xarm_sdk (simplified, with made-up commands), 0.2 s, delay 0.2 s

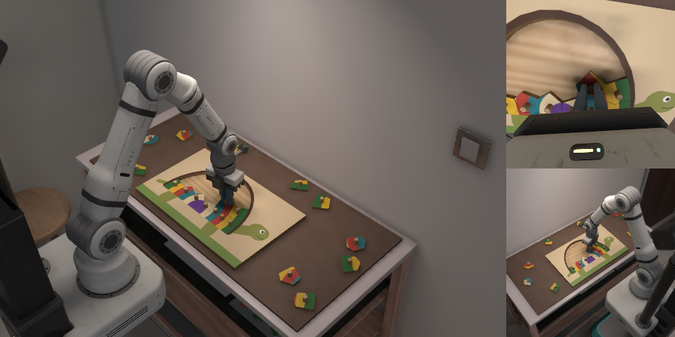R 496 25 840, 0 0 -100, 19 -98 0, 11. Base. Camera -346 -1012 2068, 52 57 -64, 72 -70 -3
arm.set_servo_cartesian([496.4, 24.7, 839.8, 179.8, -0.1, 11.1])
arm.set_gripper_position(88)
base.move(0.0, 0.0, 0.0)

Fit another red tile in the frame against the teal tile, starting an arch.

arm.set_servo_cartesian([496.6, 24.8, 838.6, 179.7, 0.1, 11.1])
arm.set_gripper_position(166)
base.move(0.1, 0.0, 0.0)
